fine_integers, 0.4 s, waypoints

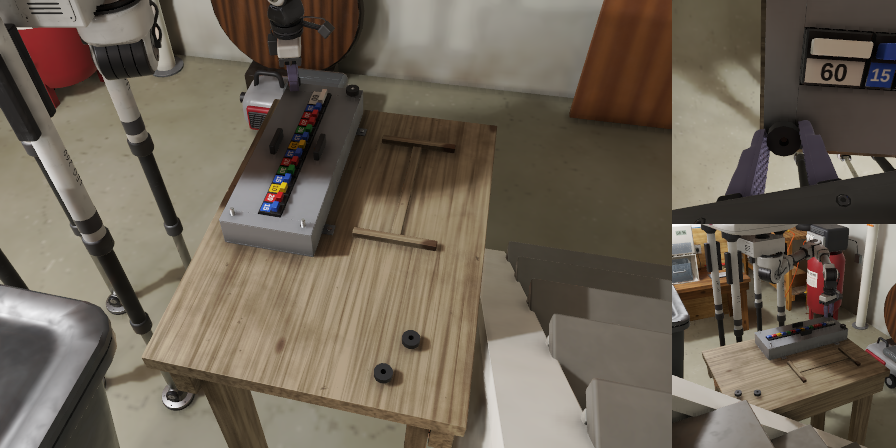R 514 189 82, 1 1 -100, 11 -99 -1, 29. Base. Camera 711 -937 856, -7 67 -74, 100 7 -4
51369,18878,8216,-31273,-1798,-213,2901,0,0,0

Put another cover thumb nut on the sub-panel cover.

51283,18725,7801,-28514,13078,-103,2419,-41,-36,-1
